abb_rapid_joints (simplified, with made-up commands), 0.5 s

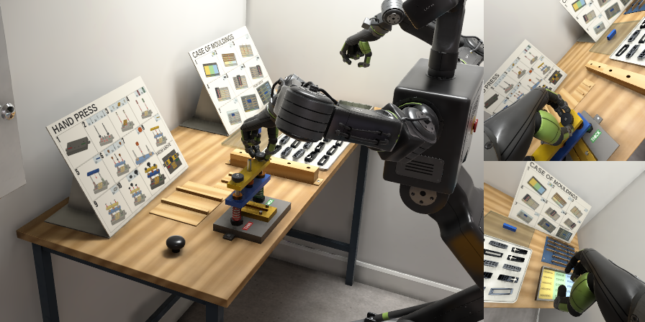R joints 109 98 -77 129 80 -92 48, 344 -423 233, 0 1 -100, 94 -34 0, 15, tips 17 26 106, 17 68 108, 7 44 74, -10 40 66, -21 39 60. L joints 131 58 -123 135 72 -59 66, 401 175 156, 0 1 -100, -96 28 1, 22, tips 15 -29 124, 24 -66 125, 6 -66 125, -10 -40 60, -21 -39 55. Torso joints 341. Base. Camera -175 1501 828, 39 -81 -43, -90 -44 2
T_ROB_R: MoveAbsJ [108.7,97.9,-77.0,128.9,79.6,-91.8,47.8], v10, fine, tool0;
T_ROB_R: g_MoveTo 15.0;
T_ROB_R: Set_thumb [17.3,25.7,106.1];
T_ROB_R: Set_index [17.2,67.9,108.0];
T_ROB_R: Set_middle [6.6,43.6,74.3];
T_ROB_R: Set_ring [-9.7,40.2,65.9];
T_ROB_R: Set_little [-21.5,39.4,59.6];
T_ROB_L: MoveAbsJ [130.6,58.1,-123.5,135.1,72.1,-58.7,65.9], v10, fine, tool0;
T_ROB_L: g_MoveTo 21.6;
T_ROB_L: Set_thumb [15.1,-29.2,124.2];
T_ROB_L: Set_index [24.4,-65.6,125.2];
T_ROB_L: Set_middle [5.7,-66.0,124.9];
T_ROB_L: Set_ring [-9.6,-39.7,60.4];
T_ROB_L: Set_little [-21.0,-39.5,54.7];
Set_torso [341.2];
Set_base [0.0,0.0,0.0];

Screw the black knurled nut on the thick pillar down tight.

T_ROB_R: g_MoveTo 14.7;
T_ROB_R: Set_thumb [16.9,25.8,106.6];
T_ROB_R: Set_index [17.3,67.7,108.0];
T_ROB_R: Set_middle [6.7,43.6,74.0];
T_ROB_R: Set_ring [-9.7,40.2,66.0];
T_ROB_R: Set_little [-21.3,39.2,59.7];
T_ROB_L: MoveAbsJ [123.8,64.7,-118.6,123.8,103.4,-47.6,-1.0], v100, fine, tool0;
T_ROB_L: g_MoveTo 6.9;
T_ROB_L: Set_thumb [16.5,-50.3,117.2];
T_ROB_L: Set_index [22.6,-54.9,122.2];
T_ROB_L: Set_middle [5.7,-55.9,121.0];
T_ROB_L: Set_ring [-10.5,-41.4,56.1];
T_ROB_L: Set_little [-21.3,-41.3,50.9];
Set_base [-0.1,0.0,0.0];
